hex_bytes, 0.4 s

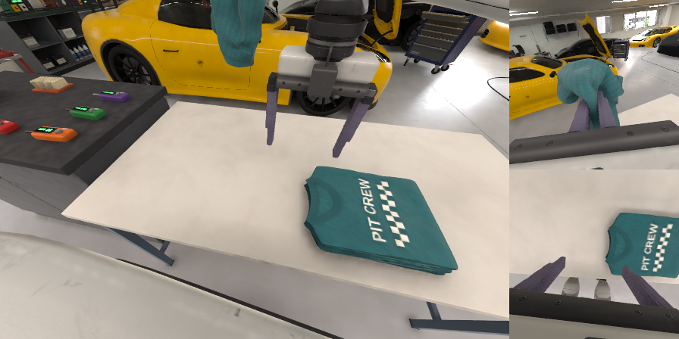R 102 237 278, 0 100 0, 96 0 -28, 128. L -66 -169 453, 46 28 84, 88 -1 -48, 15. Base. Head 16 49. Camera 507, 0 76 66, 100 0 0

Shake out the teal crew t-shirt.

800800800800800800000C3D8446F67A3A7281DF04800800800800800
